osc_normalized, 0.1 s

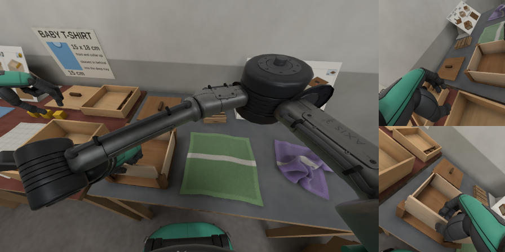R 307 173 139, -5 6 -100, 99 -10 -5, 3, tips 16 39 123, 22 57 124, 4 56 121, -10 40 66, -21 39 59. L 473 417 236, 13 -16 -98, -64 74 -21, 32, tips 15 -23 124, 24 -71 126, 6 -70 125, -10 -40 66, -21 -39 59. Base. Head -3 40. Camera 141 -3 489, 67 -3 -74, -4 -100 1

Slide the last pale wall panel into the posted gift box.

[0.005, -0.001, -0.096, 0.000, 0.000, 0.000, 1.00, 0.000, 0.000, 0.000, 0.000, 0.000, 0.000, 0.000, 0.000, 0.000, 0.000, 0.000, 0.000, 0.000, 0.000, 0.000, 0.000, 0.000, 0.000, 0.000, 0.000, 0.000, 0.32, 0.000, 0.000, 0.000, 0.000, 0.000, 0.000, 0.000, 0.000, 0.000, 0.000, 0.000, 0.000, 0.000, 0.000, 0.000, 0.000, 0.000, 0.000, 0.000, 0.000]
